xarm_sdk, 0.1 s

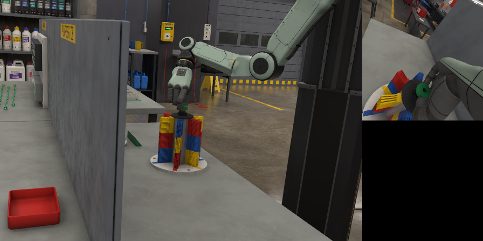R 168 -481 217, 0 -1 -100, 93 36 0, 18, tips 22 31 130, 22 83 131, 8 52 90, -13 48 80. Base. Camera 1351 322 510, -81 -55 -23, -57 82 7
arm.set_servo_cartesian([167.8, -480.7, 217.3, -179.8, 0.4, 111.4])
arm.set_gripper_position(133)
arm.move_thumb(21.8, 30.6, 129.6)
arm.move_index(22.4, 83.3, 131.4)
arm.move_middle(8.3, 52.2, 89.7)
arm.move_ring(-13.2, 48.4, 79.6)
base.move(0.0, 0.0, 0.0)

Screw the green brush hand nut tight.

arm.set_servo_cartesian([168.1, -479.8, 216.2, -180.0, 0.0, 111.4])
arm.set_gripper_position(22)
arm.move_thumb(22.8, 34.0, 126.5)
arm.move_index(23.5, 75.1, 127.4)
arm.move_middle(8.3, 51.2, 85.7)
arm.move_ring(-13.2, 48.4, 75.6)
